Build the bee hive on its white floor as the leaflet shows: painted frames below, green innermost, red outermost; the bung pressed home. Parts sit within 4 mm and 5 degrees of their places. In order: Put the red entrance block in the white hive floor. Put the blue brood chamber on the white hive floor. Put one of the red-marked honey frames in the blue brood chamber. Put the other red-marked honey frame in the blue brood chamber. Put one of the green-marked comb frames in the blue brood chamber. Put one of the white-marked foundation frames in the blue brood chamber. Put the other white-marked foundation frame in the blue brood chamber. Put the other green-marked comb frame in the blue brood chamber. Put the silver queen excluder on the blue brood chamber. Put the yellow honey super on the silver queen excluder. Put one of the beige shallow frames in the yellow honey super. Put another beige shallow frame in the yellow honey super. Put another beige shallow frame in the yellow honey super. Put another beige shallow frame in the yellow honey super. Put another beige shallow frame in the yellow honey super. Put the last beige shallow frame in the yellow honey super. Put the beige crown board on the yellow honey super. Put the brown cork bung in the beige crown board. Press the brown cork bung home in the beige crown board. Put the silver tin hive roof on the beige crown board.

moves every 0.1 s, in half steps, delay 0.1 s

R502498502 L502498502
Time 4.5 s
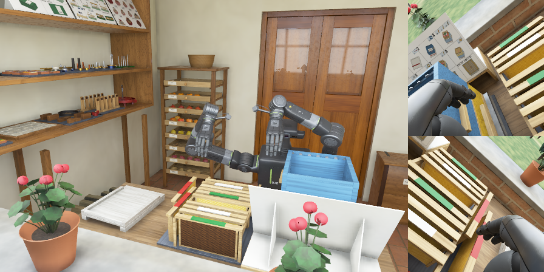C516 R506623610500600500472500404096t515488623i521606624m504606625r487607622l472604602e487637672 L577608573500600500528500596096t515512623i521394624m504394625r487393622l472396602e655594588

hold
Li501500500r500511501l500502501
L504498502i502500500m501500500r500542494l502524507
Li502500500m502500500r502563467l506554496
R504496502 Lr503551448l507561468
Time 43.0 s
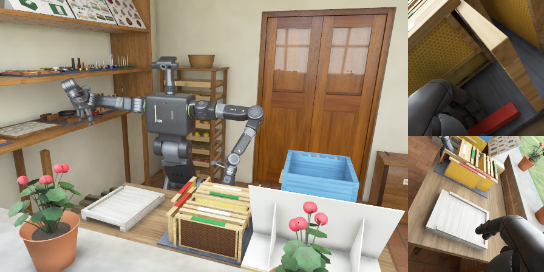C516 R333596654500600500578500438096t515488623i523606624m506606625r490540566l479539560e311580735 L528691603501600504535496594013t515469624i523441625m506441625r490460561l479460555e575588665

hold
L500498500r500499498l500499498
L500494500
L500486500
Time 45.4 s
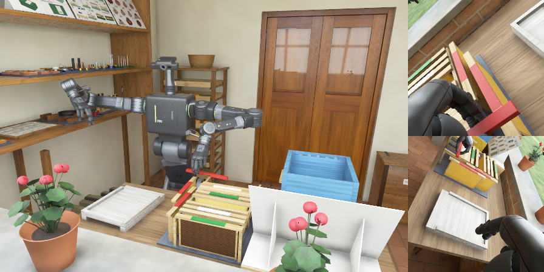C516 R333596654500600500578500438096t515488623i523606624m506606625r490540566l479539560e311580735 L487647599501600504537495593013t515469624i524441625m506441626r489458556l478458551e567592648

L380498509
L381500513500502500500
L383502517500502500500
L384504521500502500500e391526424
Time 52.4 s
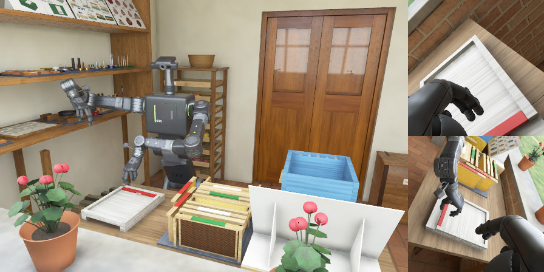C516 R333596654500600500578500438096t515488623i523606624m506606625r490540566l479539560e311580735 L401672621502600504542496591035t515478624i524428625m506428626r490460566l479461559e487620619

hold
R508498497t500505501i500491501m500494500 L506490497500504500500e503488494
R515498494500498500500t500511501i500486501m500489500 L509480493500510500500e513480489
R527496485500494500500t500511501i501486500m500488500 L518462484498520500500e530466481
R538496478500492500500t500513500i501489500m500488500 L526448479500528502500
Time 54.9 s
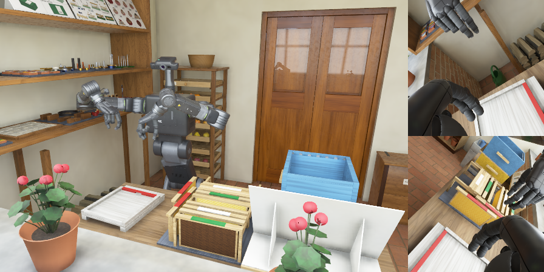C516 R383595620500600500595500468034t515522624i524571625m506571625r490540566l478539560e322573687 L436596587499600500596500471035t515478624i524428625m506428626r490460566l479461559e518580613

L506484497
R504498502
hold
L500498502500500500500
hold
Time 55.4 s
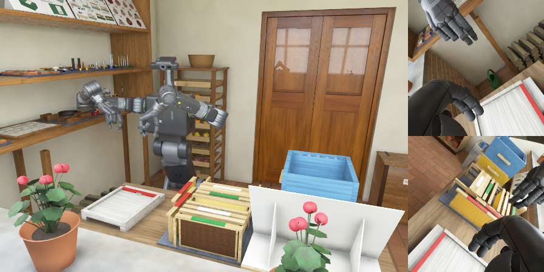C516 R384595619500600500595500469034t515522624i524571625m506571625r490540566l478539560e323573686 L436595586500600500595500468035t515478624i524428625m506428626r490460566l479461559e517579613

R500498502 L502498502
hold
hold
R503496506
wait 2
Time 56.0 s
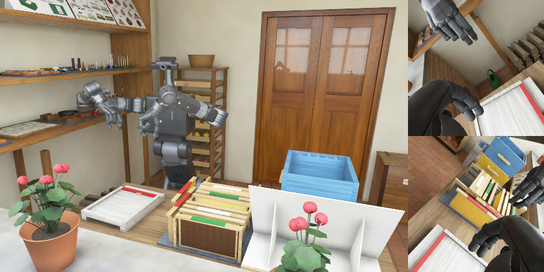C516 R384595620500600500595500469034t515522624i524571625m506571625r490540566l478539560e323573686 L436595586500600500595500468035t515478624i524428625m506428626r490460566l479461559e517579613

hold
hold
B500502500
B500506500
B500511500
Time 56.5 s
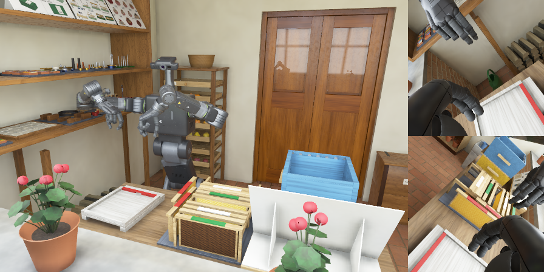C516 R384595620500600500595500469034t515522624i524571625m506571625r490540566l478539560e324573686 L437595586500600500595500468035t515478624i524428625m506428626r490460566l479461559e518579612

B500516500
B500521500
B500525500
B500529500
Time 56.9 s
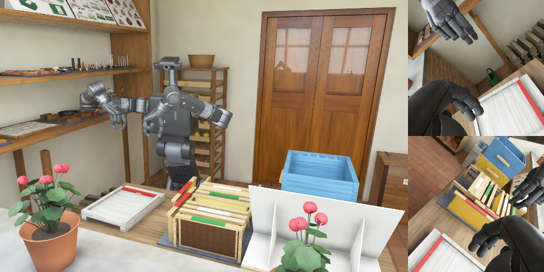C516 R393595617500600500595500469034t515522624i524571625m506571625r490540566l478539560e331573683 L445595583500600500595500468035t515478624i524428625m506428626r490460566l479461559e526579610

B500533500
B500537499
B500541499
B500545500
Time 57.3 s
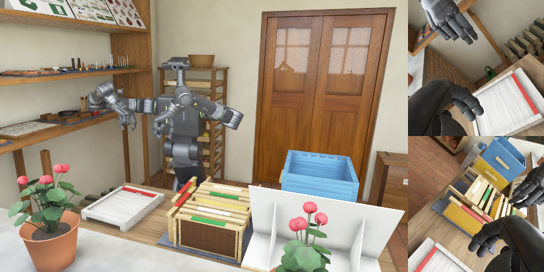C516 R406595612500600500595500468034t515522624i524571625m506571625r490540566l478539560e346573679 L459595579500600500595500468035t515478624i524428625m506428626r490460566l479461559e540579605

B500548500
R504498502 B500552500
B500556499
B499557500
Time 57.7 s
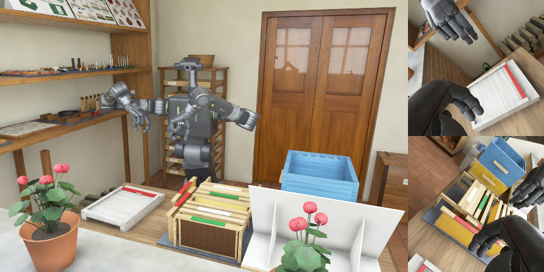C516 R427595606500600500595500468034t515522624i524571625m506571625r490540566l478539560e366573672 L479595572500600500595500468035t515478624i524428625m506428626r490460566l479461559e560579598

B499561500
B500563500
B500565499
B500566499
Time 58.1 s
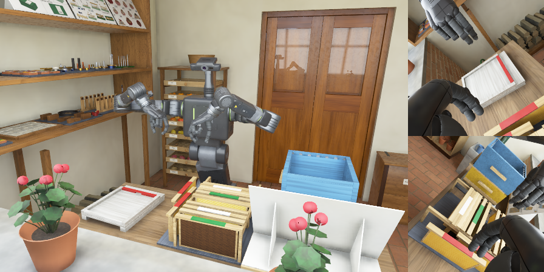C516 R452595598500600500595500468034t515522624i524571625m506571625r490540566l478539560e391573664 L504595564500600500595500468035t515478624i524428625m506428626r490460566l479461559e585579590

B500568499
B500569500
B500571500
B500571500
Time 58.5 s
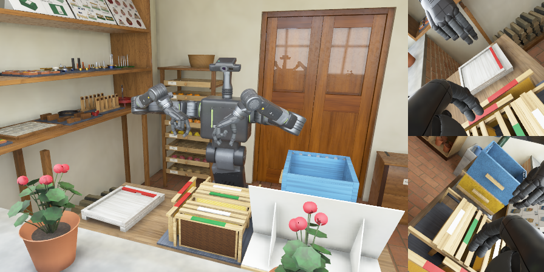C516 R479595588500600500595500468034t515522624i524571625m506571625r490540566l478539560e418573655 L531595554500600500595500468035t515478624i524428625m506428626r490460566l479461559e612579581

B500572499
B499572499
B500571499
B500570500
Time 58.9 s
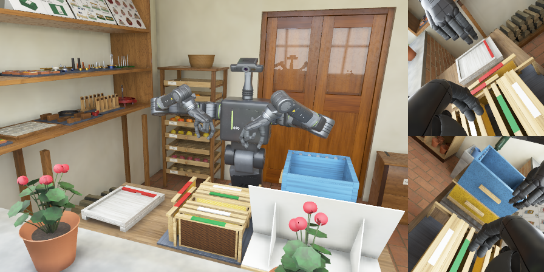C516 R508595579500600500595500468034t515522624i524571625m506571625r490540566l478539560e446573646 L560595545500600500595500468035t515478624i524428625m506428626r490460566l479461559e640579571

B500571500
B499568500
B500567499
B500566499
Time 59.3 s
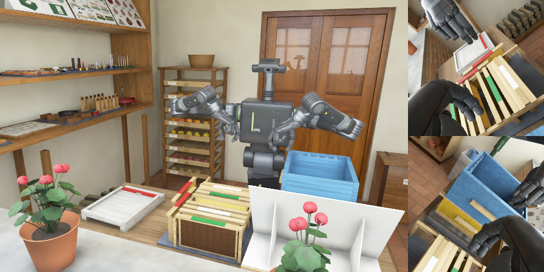C516 R535595570500600500595500468034t515522624i524571625m506571625r490540566l478539560e474573637 L587595535500600500595500468035t515478624i524428625m506428626r490460566l479461559e668579562

B500563499
B499562500
B500559500
B500557500
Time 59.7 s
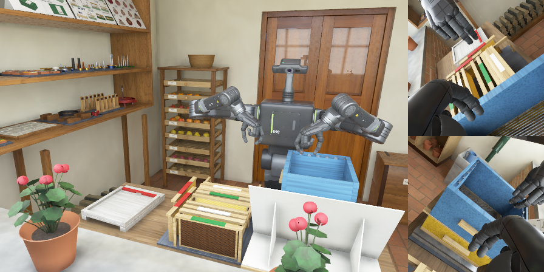C516 R559595562500600500595500468034t515522624i524571625m506571625r490540566l478539560e499573628 L612595527500600500595500468035t515478624i524428625m506428626r490460566l479461559e692579553

B500553499
B500549499
B500547500
B500542500
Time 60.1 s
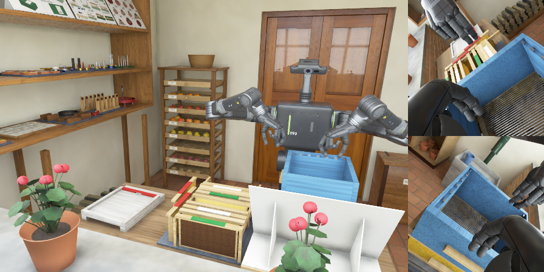C516 R580595555500600500595500468034t515522624i524571625m506571625r490540566l478539560e518573622 L632595520500600500595501467035t515478624i524428625m506428626r490460566l479461559e712579546

B500540500
B500535500
B500531500
B500527500
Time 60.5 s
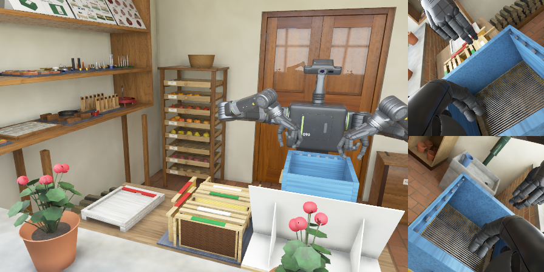C516 R594595550500600500595500468034t515522624i524571625m506571625r490540566l478539560e533573617 L646595515500600500595500467035t515478624i524428625m506428626r490460566l479461559e726579541

B500522500
B500518500
B500513499
B500508499
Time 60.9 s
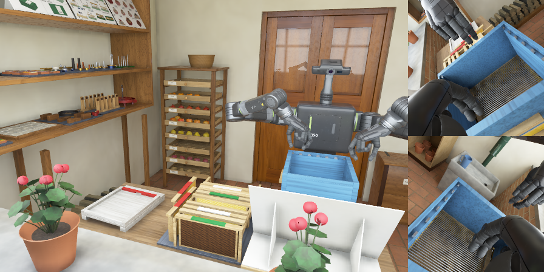C516 R601595547500600500595500468034t515522624i524571625m506571625r490540566l478539560e540573614 L653595513500600500595500467035t515478624i524428625m506428626r490460566l479461559e734579539

B500504500
hold
hold
hold
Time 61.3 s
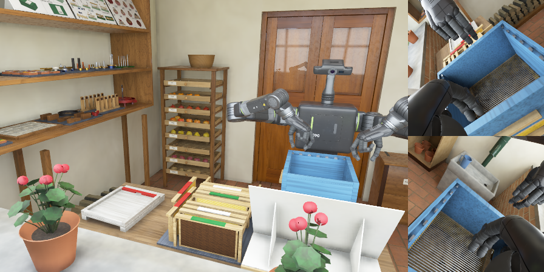C516 R602595547500600500595500468034t515522624i524571625m506571625r490540566l478539560e541573614 L654595513500600500595500467035t515478624i524428625m506428626r490460566l479461559e735579538

hold
hold
R498502502 L498502502
R491506505 L492506505
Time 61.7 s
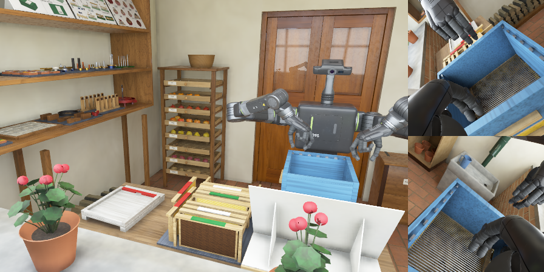C516 R602595547500600500595500468034t515522624i524571625m506571625r490540566l478539560e541573614 L654595513500600500595500467035t515478624i524428625m506428626r490460566l479461559e735579538

R481516508 L481516506
R471522509500502500500 L471522507500502500500
R467528510 L465528508
R465528510 L467528508
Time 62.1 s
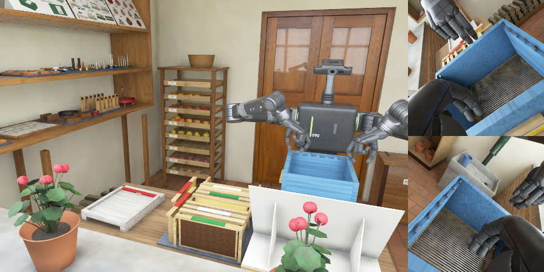C516 R597599548500600500594500467034t515522624i524571625m506571625r490540566l478539560e539575617 L649599513500600500594500467035t515478624i524428625m506428626r490460566l479461559e731581538

R475520509 L475522507
R485512506 L485512506
hold
R500500502
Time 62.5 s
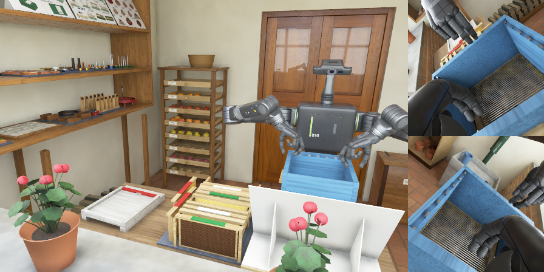C516 R593602549500600500594500467034t515522624i524571625m506571625r490540566l478539560e538578620 L645602514500600500594500467035t515478624i524428625m506428626r490460566l479461559e729583537

hold
L502500502
hold
hold
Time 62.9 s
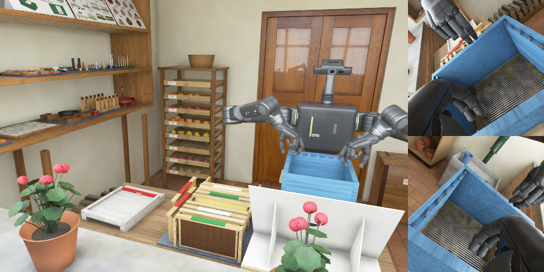C516 R593602549500600500594500467034t515522624i524571625m506571625r490540566l478539560e538578620 L645603514500600500594500467035t515478624i524428625m506428626r490460566l479461559e729583537

hold
hold
L500498504
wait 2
L502498502
hold
R502502502 L502500502
R502506502498502500500 L502506502
